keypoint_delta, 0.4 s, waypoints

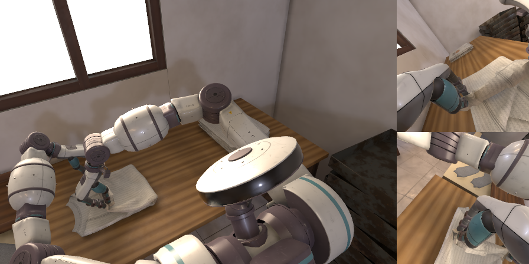R -398 838 718, 28 95 17, -87 32 -37, 0, tips 21 42 153, 31 59 154, 8 60 154. L -506 837 907, 16 98 9, -80 18 -58, 1, tips 22 -45 153, 32 -67 155, 6 -66 154. Base. Camera 962, -2 58 81, 100 3 0

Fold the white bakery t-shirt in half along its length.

R480535484504498504504498504t505533487i497481490m499490494 L479532486506499503498501497t503467485i496521490m501510495 B499500500
